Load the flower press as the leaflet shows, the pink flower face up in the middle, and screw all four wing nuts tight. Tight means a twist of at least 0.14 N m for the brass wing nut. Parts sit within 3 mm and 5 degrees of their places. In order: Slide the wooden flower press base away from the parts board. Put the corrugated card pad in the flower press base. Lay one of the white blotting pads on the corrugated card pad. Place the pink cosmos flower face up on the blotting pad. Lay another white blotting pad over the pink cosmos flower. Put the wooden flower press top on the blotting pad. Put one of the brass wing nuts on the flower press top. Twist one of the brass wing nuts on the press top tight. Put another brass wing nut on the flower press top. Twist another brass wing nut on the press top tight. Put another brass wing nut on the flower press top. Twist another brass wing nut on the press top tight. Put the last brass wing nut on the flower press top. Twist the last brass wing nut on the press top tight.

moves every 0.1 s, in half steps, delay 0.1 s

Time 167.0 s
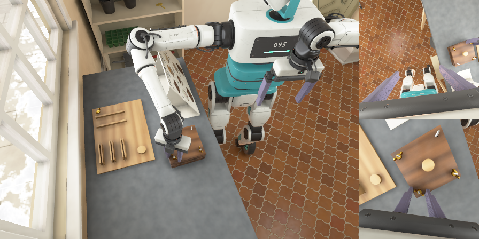C554 R491720355500600500597500477040e464620417 L583651376500600500400500492128e655596395

R500502500500476500460
hold
hold
hold
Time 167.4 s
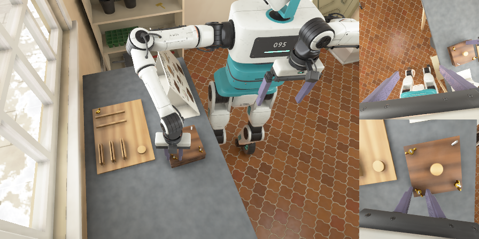C554 R491720355500600500600500497040e464620417 L583651376500600500400500492128e655596395

hold
hold
R500500500500508500500
R500500500500550500500
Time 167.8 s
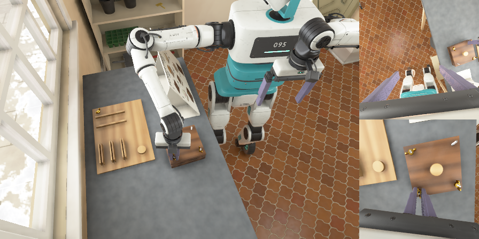C554 R491720355500600500600500496013e463620417 L583651376500600500400500492128e655596395

R500500500500594500500e503496497
R500500500500612500500
R498502499500616500500
R498502499500618500500e503496497
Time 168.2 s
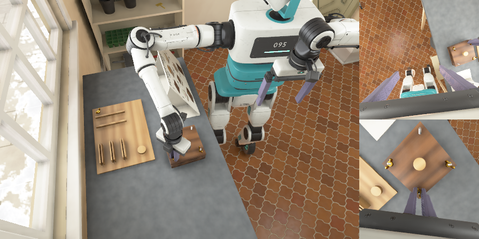C554 R492720355500600500575500434013e464619417 L583651376500600500400500492128e655596395

R498502499500618500500
R498502499500618500500
R498502501500618500500
R498502501500616500500e502494499
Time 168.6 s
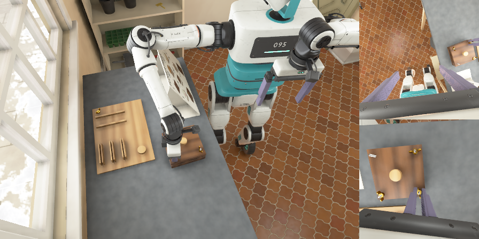C554 R492720355500600500495500400013e465617416 L583651376500600500400500492128e655596395

R498502501500616500500
R498502501500618500500
R498502501500618500500
R499502502500616500500e508490494
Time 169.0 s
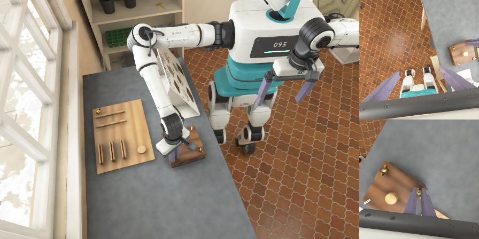C554 R492720355500600500420500440013e466615415 L583651376500600500400500492128e655596395

R499502504500616500500
R499502504500618500500
R499502504502618501500
R499502504502618501500e513482491
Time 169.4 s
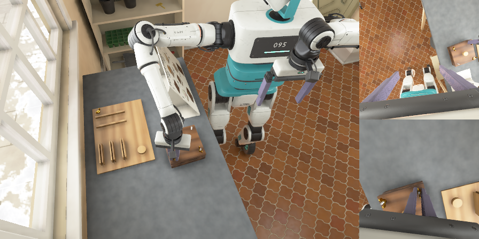C554 R491720355500600499403500524013e468612414 L583651376500600500400500492128e655596395

R501502502500616500500
R501502502500616500500
R501502502501618498500
R501502502501618498500e517480490
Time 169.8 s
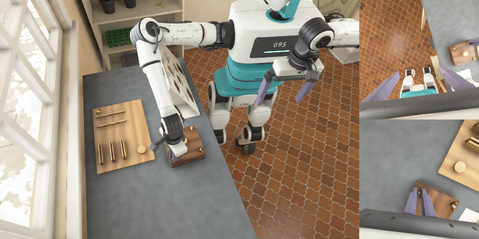C554 R491720355500600500457500590013e471608412 L583651376500600500400500492128e655596395

R501502502500616500500
R501502502500616500500
R502502501501618498500
R502502501500618500500e529478483
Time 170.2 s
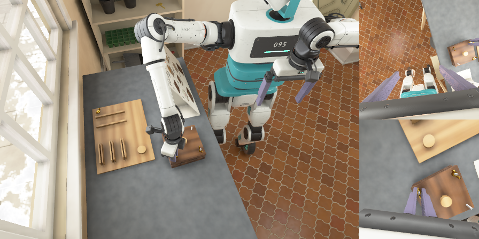C554 R491720355500600500543500590013e476602409 L583651376500600500400500492128e655596395

R502502501500608500500
R500502500500566500500
R500502500500524500500
hold
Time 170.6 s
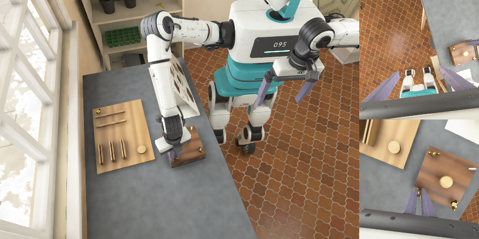C554 R491720355499600500588500548013e482598406 L583651376500600500400500492128e655596395

hold
R500502500500498500527
hold
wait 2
R501500498
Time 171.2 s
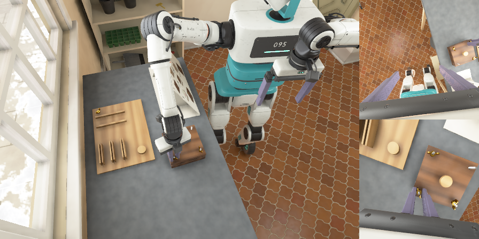C554 R491720355500600500588500547029e482598406 L583651376500600500400500492128e655596395

hold
R500498500500492500500
R500498500500452500500
R500500500500408500500
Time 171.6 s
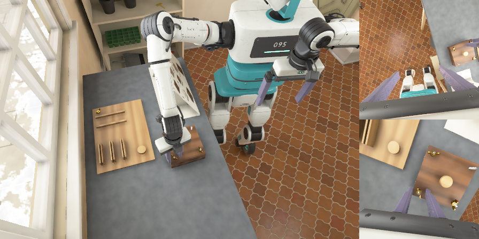C554 R491720355500600500587500549040e482598406 L583651376500600500400500492128e655596395

R500500500500386500500
R500500500500382500500
R500500500500384500500
R500500500500384500500
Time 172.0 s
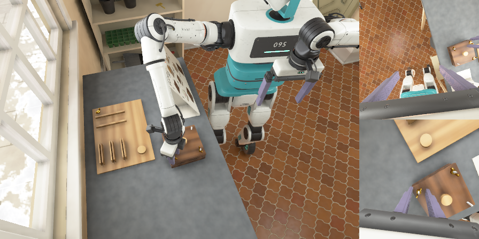C554 R491720355500600500527500596040e476603409 L583651376500600500400500492128e655596395

R500500500500384500500
R500500500500384500500e478528513
R500500500500384500500
R500500500500382500500
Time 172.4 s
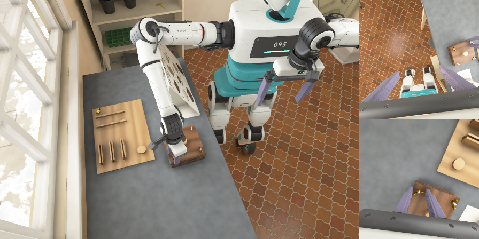C554 R491720355500600500443500582040e471608412 L583651376500600500400500492128e655596395

R500500500500382500500
R500502500500384500500
R500502500500384500500
R500500500500384500500
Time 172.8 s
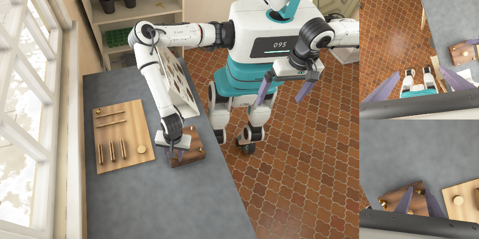C554 R491720355500600500400500507040e468612414 L583651376500600500400500492128e655596395

R500500500500384500500
R500500500500384500500e490518506
R500500500500382500500
R500500500500382500500
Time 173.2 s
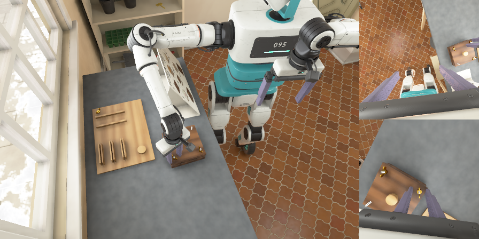C554 R491720355500600500431500428040e466616415 L583651376500600500400500492128e655596395

R500500500502384501500
R500500500502384501500
R500500500500384500500e492516506
R500500500500382500500
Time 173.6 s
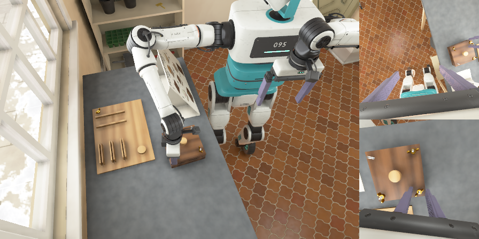C554 R491720355500600500512500401040e465617416 L583651376500600500400500492128e655596395

R500500500500382500500
R500500500500384500500
R500500500502384501500
R500500500502392501500
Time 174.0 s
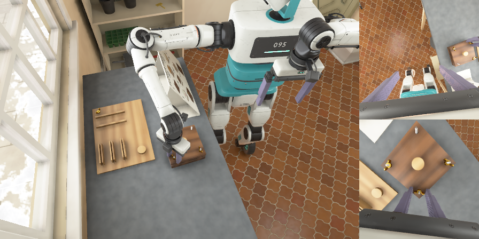C554 R491720355500600500585500447040e464620417 L583651376500600500400500492128e655596395

R500500500500432500500
R500500500500476500460
hold
hold
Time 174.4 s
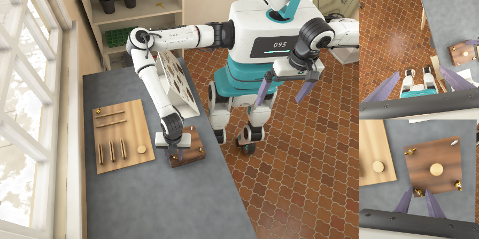C554 R491720355500600500600500497040e464620417 L583651376500600500400500492128e655596395

hold
hold
hold
R500500500500508500500
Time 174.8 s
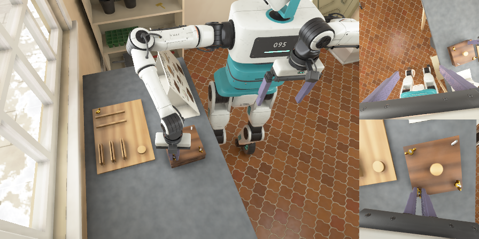C554 R491720355500600500600500496013e464620417 L583651376500600500400500492128e655596395

R500502500500548500500e497504503
R500502500500592500500
R500502500500614500500
R500502500500618500500
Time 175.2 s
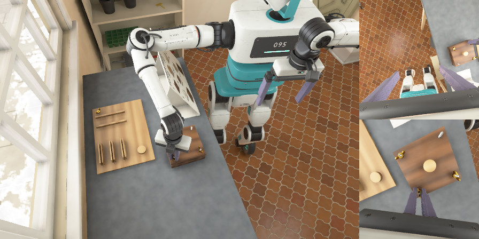C554 R491720355500600500592500462013e464620417 L583651376500600500400500492128e655596395

R500502500500616500500e499498502
R500502500500616500500
R500502500500618500500
R499502502499618502500
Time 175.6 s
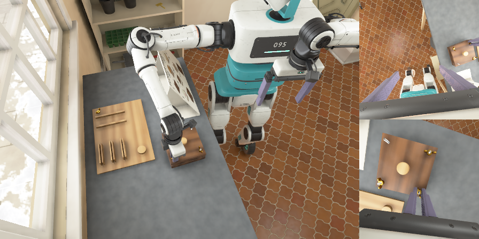C554 R492720355500600500529500404013e464619416 L583651376500600500400500492128e655596395

R499502502499616502500
R499502502500616500500
R499502502500618500500e502494499
R499502502500618500500
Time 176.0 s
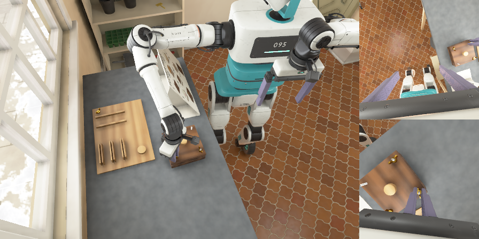C554 R492720355500600500444500417013e466616415 L583651376500600500400500492128e655596395

R499502502500618500500
R499504502500616500500
R499504502500616500500
R499504502500618500500
